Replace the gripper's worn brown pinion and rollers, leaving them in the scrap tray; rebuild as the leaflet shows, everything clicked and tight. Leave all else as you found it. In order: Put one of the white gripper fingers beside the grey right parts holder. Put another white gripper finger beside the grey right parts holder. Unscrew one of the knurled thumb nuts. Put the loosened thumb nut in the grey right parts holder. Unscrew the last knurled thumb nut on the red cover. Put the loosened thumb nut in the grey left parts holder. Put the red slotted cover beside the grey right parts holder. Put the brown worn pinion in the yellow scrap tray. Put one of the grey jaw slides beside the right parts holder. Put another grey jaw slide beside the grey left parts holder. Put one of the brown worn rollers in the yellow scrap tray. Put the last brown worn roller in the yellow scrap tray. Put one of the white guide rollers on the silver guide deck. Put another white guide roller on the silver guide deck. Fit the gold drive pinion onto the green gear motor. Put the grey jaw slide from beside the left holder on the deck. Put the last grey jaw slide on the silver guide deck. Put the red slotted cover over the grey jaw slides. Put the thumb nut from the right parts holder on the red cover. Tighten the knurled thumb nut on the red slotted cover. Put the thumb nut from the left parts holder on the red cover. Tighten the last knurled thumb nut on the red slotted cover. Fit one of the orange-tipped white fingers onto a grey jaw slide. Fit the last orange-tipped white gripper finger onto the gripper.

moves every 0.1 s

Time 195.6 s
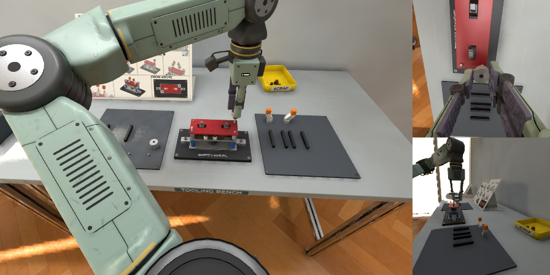C548 R520578355500600500498500600024e445531307

hold
hold
R500501500
R500502500500501500500
R500503500
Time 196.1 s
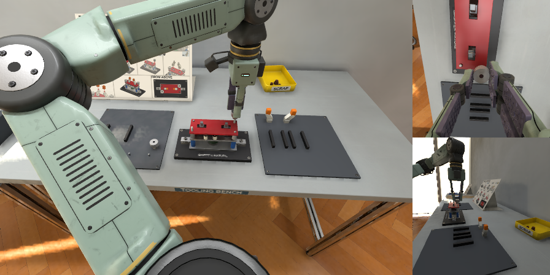C548 R520578355500600500499500600024e445531307

R500504500
R500504500
R500504500
R500504500
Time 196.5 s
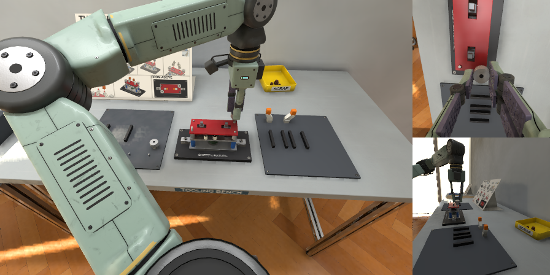C548 R520580355500600500499500600024e444532307

R500504500
R500504500
R500504500
hold
